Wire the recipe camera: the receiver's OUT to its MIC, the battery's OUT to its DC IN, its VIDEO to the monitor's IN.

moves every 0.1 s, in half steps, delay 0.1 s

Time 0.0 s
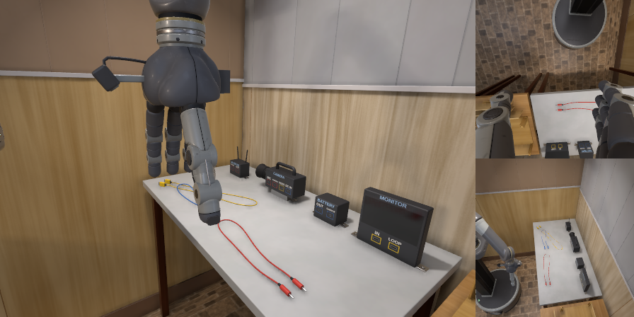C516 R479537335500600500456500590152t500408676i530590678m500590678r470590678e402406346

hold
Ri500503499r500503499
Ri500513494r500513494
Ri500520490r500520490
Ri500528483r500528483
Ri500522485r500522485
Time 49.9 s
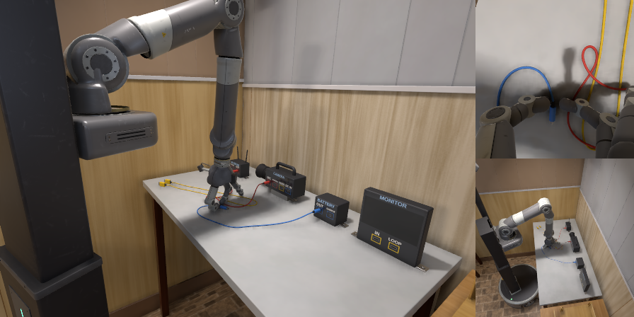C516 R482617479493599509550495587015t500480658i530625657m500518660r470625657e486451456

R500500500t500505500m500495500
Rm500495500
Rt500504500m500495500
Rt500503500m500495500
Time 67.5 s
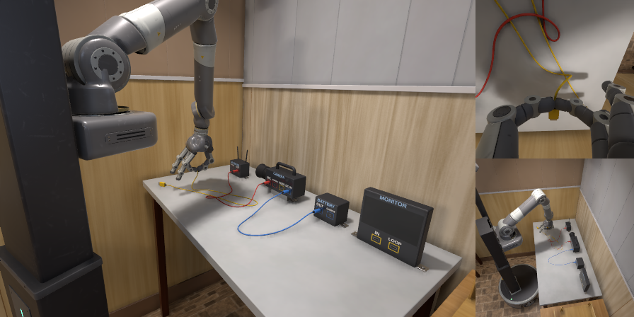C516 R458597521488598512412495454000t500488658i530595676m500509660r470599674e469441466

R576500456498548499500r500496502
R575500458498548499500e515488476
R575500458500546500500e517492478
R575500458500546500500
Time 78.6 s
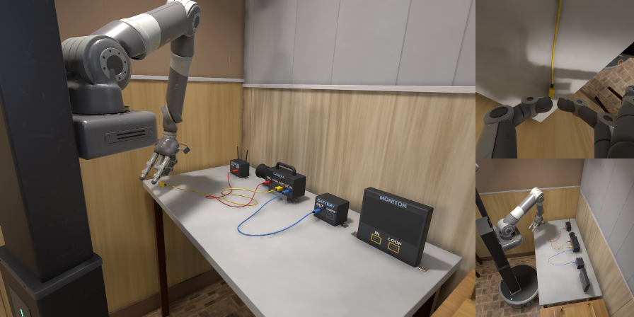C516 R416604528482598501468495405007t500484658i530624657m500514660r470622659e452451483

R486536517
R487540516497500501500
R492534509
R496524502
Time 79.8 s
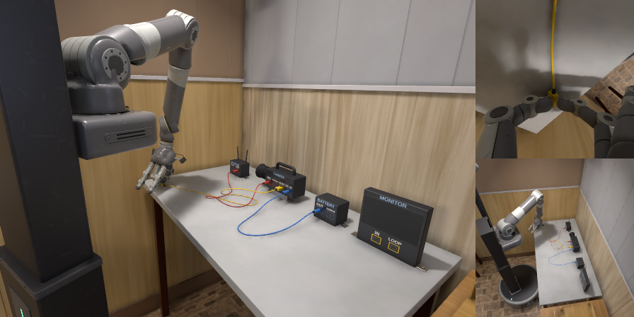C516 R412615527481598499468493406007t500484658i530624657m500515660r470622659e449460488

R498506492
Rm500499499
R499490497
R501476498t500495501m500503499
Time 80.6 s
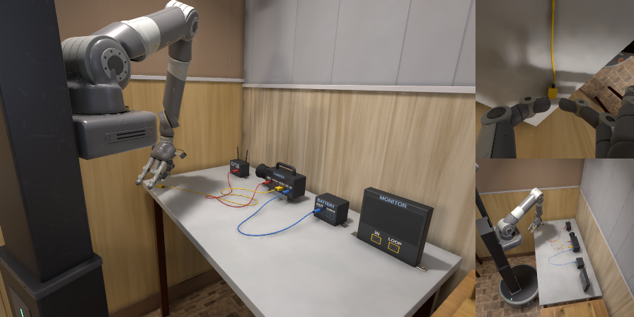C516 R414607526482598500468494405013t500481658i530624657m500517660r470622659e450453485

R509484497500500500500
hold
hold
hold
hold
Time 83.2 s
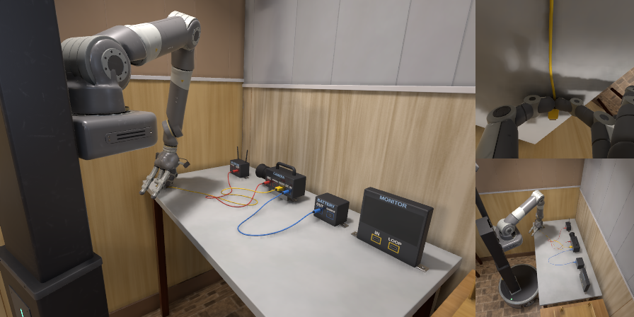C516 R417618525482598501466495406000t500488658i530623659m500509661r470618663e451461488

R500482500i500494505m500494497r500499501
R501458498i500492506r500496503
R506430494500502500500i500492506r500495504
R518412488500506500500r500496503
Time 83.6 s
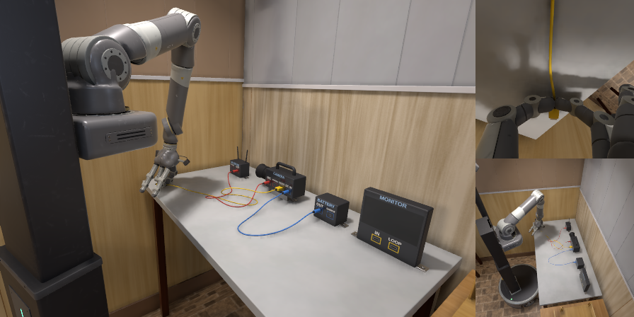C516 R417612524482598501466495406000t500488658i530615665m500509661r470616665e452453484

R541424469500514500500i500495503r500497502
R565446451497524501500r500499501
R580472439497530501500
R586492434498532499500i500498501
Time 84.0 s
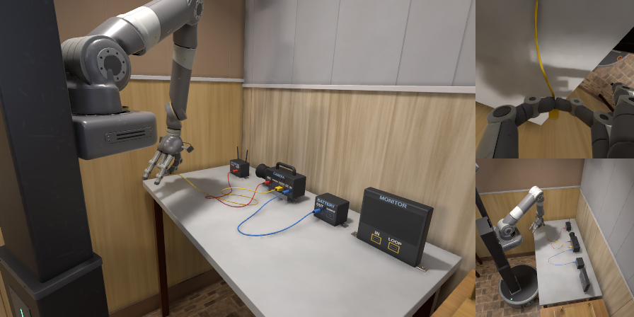C516 R426598518483598503456495410000t500488658i530609669m500509661r470612667e457442475

R587502432500532500500i500500499r500502498
R588502433499532502500i500499501r500501499
R588500433497532501500i500497502r500499500
R588500433498532499500i500494503r500494504e539486451
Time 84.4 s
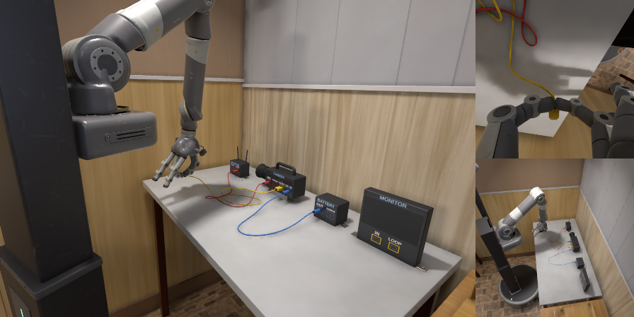C516 R447597502484598507433494426000t500488658i530608670m500509661r470614666e470436460

R586500434498532499500r500492505e538490448
R586500434497532501500i500495503r500492505e544494443
R590500434498534499500i500497502r500494504e545496438
R588500433498534499500i500497502r500495503e543498433
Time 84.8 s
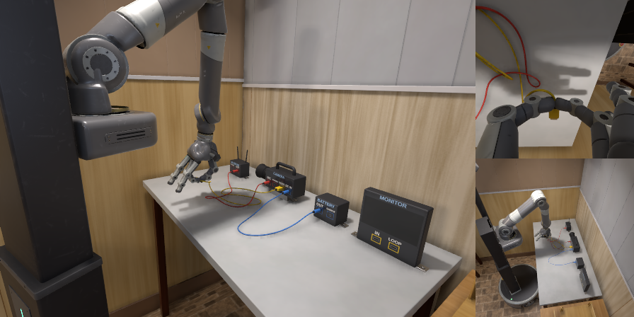C516 R464597489486598509418493443000t500488658i530601673m500509661r470606671e477435451

R584500436498532499500r500496502e542500432
R584500436498532499500r500498501e537500431
R587500435497532501500r500498501e533502431
R588500433499532502500i500499500r500498501e530504431
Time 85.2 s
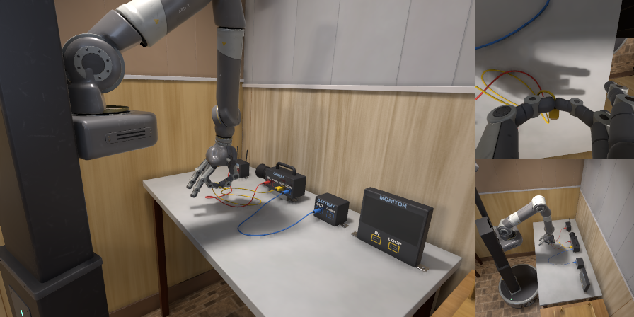C516 R486597472489599512405493468000t500488658i530599675m500509661r470601674e488435431

R587500435500532500500e527504432
R586500434498532499500i500501499r500499500
R587500435498534499500i500502499
R587500435498534499500i500501500
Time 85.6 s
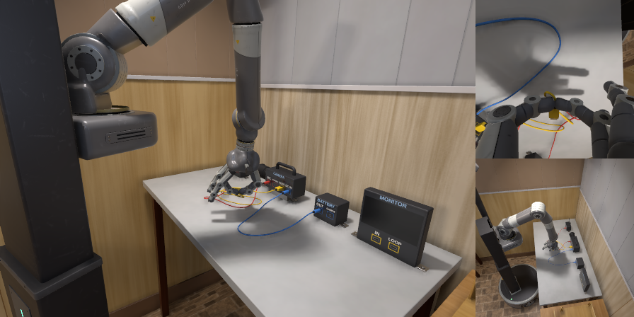C516 R505597458492599514401493493000t500488658i530598674m500509661r470599674e494436416

R587500435500532500500r500499500
R586500434500532500500i500499501
R586498434498532499500
R587500435498532499500
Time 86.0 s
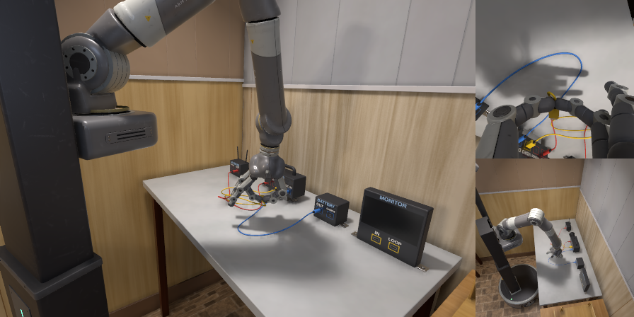C516 R525597443495599515402492518000t500488658i530599675m500509661r470598674e497440402

R587500435500532500500i500499500e512520463
R587500435500534500500e512522467
R587500435498534499500t500504497i500498500m500493496r500499501e512524470
R586500434498532499500r500498501e513526473
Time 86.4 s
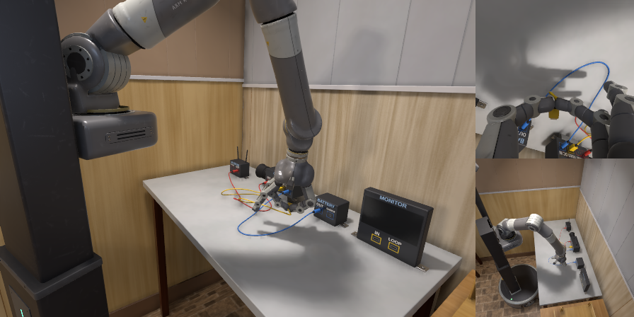C516 R542597430498599516409492540000t500488658i530598675m500509661r470598674e499443396

R584500436500532500500t500505497i500498501m500492495e514530475
R587500435500532500500m500491495r500498501
R587500435498532499500t500506496m500490494
R585504438498532499500t500507496m500489494r500499501
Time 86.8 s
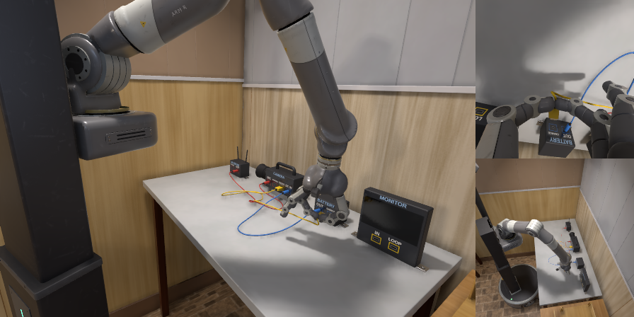C516 R564597414501599515423491564000t500488658i530596676m500509660r470596676e503452389

R583516449500528500500m500488493
R577532462500524500500r500499500
R563552484498516499500i500499500
R548560503499508497500
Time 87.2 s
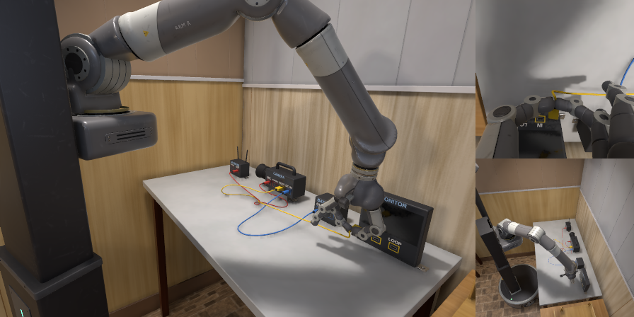C516 R581602403503599514438491578000t500488658i530595676m500509660r470595676e509467388

R537548517
R529530518
R514514511
R504504505m500489494
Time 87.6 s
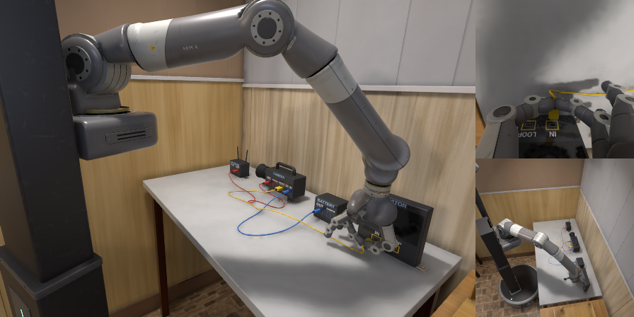C516 R589611406504599514440491579000t500488658i530594676m500509660r470595676e512478391

Rt500504497i500500501m500493496r500499501
Rt500504498i500501500m500494497r500501500
Ri500502500
Ri500502499r500502499
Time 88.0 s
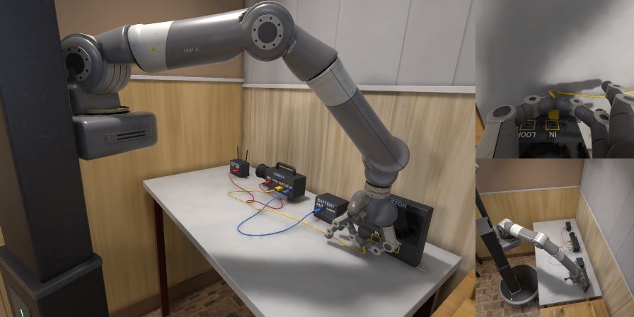C516 R589611406505599514440491579000t500488658i530595676m500509661r470595676e512478391

Rr500502499
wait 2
R501498503495504497500
R503498507492508495500
R505496510490508493500m500493496
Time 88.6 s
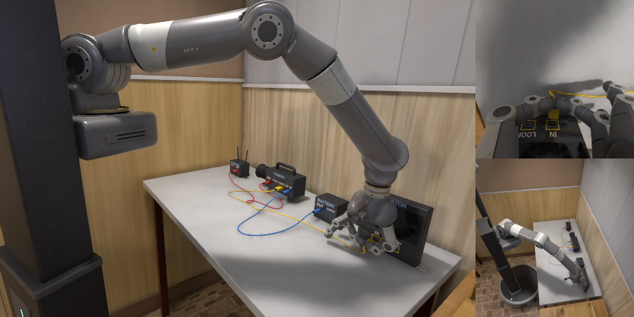C516 R589611406506599513440493580000t500488658i530597675m500509661r470597675e512477392

R505498508488506492500m500494497
R506498506
R506498506498502499500
R508502503
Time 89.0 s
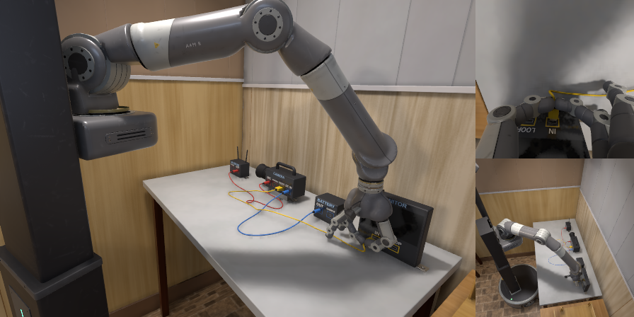C516 R590611408511599506444501583000t500488658i530597675m500509661r470597675e512474398

R508506505
R507506507
R506506506
R505502503
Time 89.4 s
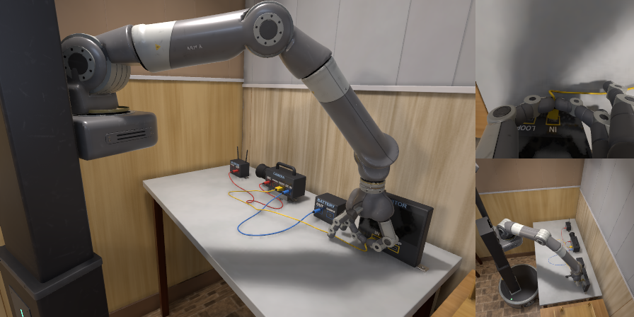C516 R592612409510599506445501583000t500488658i530597675m500509661r470597675e512476399

R505496503m500493496
R507494504i500503498m500494497r500503498
R508496505i500506497r500506497
Ri500507497m500493496r500507497
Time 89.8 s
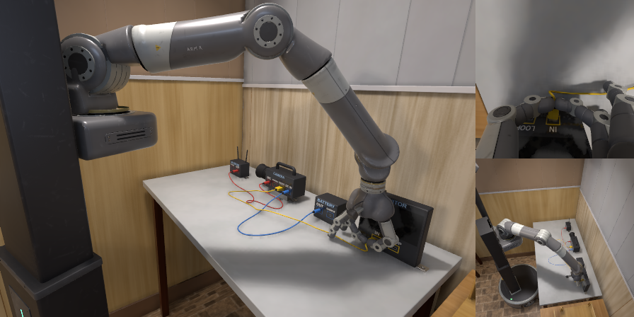C516 R593612409510599506445501583000t500488658i530598674m500509661r470598674e513477399

Rt500505497m500492496
Ri500502499m500491495
Rt500506497i500499500r500499500
R507496504t500506496i500500499m500490494r500500499
R510494507499496497500t500507496i500504498m500489494r500503498
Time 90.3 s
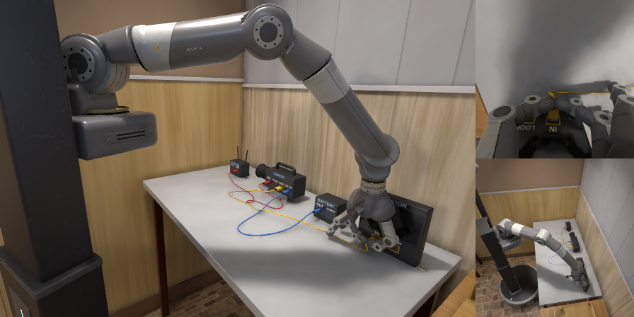C516 R593612409510599506445501583000t500488658i530603672m500509661r470603672e513477399

R512494508502492494500i500506497m500488493r500506497
R515494510503490495500t500508495i500506497r500506497
R515494510503490495500i500503498m500487492r500504498
R516494515
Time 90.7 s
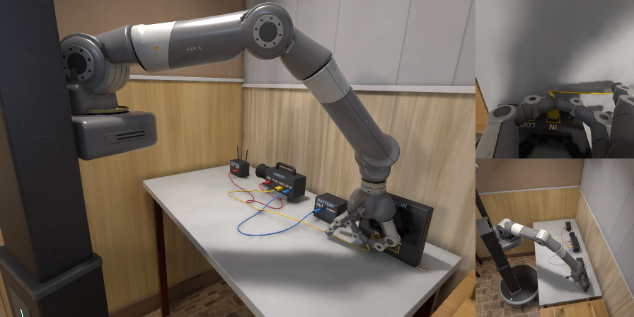C516 R594611410513599507440502580000t500488658i530610669m500509661r470610668e512477398

R515494514t500509494m500485491
R516492515501498498500
R519492515t500510494m500484490r500501499
R519492515i500499500m500483489
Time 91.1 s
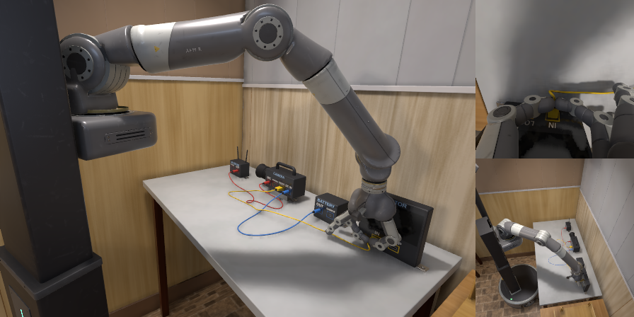C516 R594612410512599508439501579000t500488658i530610668m500509661r470611668e513478398

Rt500511493i500498501r500500499
Rm500482488r500498501
Ri500499501m500481488r500496502
R517492514t500512492i500498501m500480487
R509496508
R501500503r500498501
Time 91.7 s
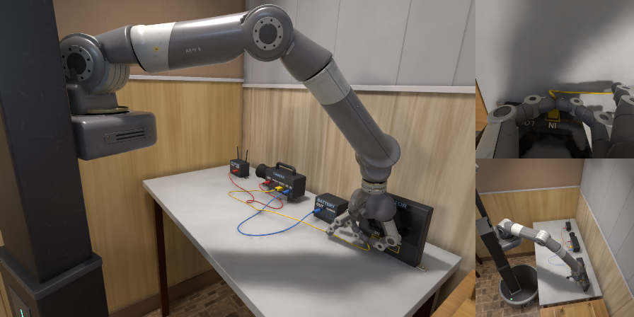C516 R594612410513599508439502579000t500488658i530607670m500509661r470608669e513477397

R499500502t500508494i500504498m500486491r500503498
Rt500499497i500511493m500499496r500510493
R501498503t500493499i500514490m500507499r500513491
Rt500492500i500514489m500509500r500511492
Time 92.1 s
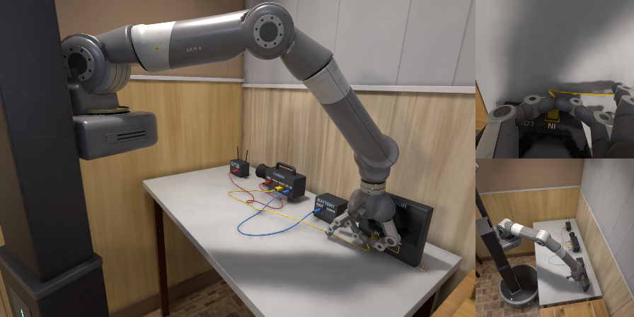C516 R594612410513599508439502579000t500487658i530613666m500509659r470613666e512477397

Rt500492501m500510502r500508494
R499500497t500494501m500505501r500506495
R498500499t500498500m500501500
Rt500501500
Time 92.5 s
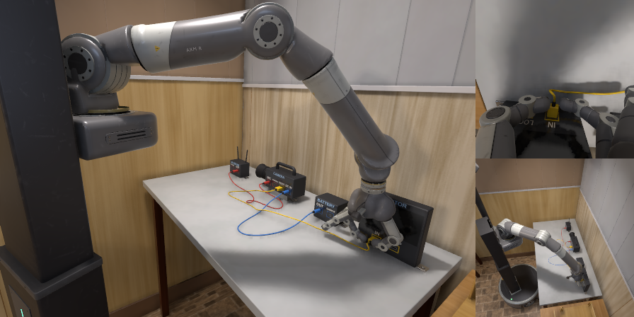C516 R594612410513599508438502579016t500479658i530625657m500518660r470623658e512477397

hold
hold
R493482496
R485462490t500496500m500504500
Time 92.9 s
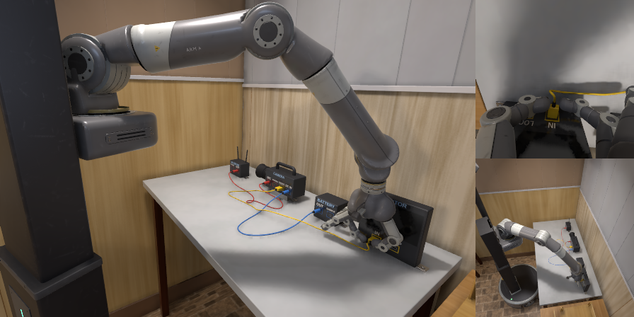C516 R594610410513599508438502579014t500480658i530625657m500518660r470624657e512475397

R471446479t500487501m500513500
R454438468m500512500
R439436458
R431440453t500495500
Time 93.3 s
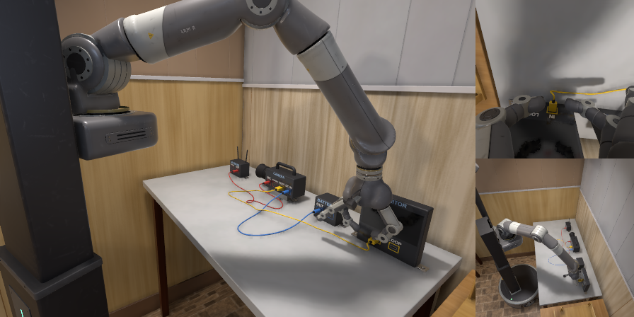C516 R584597403514599508439502579037t500469659i530625657m500529660r470624657e506458391

R426442452t500498499
R431446453
R446458463e463446481
R463472476
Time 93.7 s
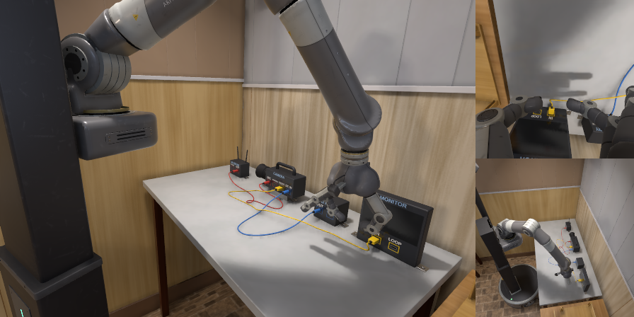C516 R571587394514599508439503579039t500468657i530625657m500530660r470625657e498445385

R483486489
R495496497
hold
hold
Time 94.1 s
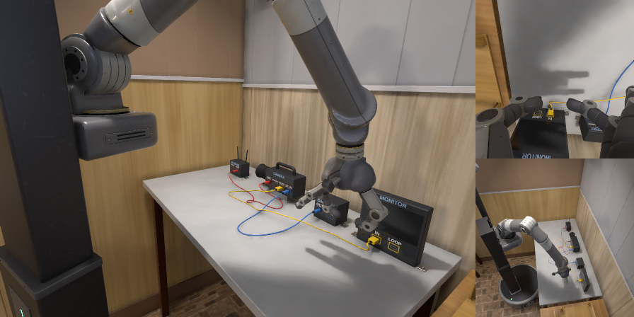C516 R567584392514599508438502579039t500467657i530625657m500530660r470624657e495440384

hold
hold
hold
hold
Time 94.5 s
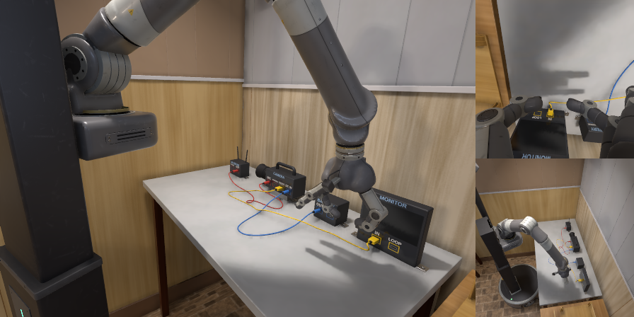C516 R567584392513599508438502579039t500467657i530625657m500530660r470624657e495440384

hold
hold
hold
hold
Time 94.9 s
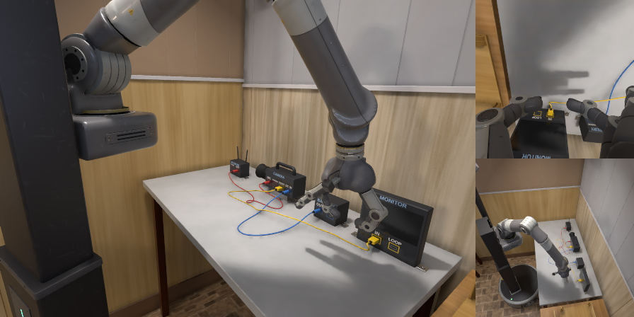C516 R567584392513599508438502579039t500467657i530625657m500530660r470624657e495440384

done
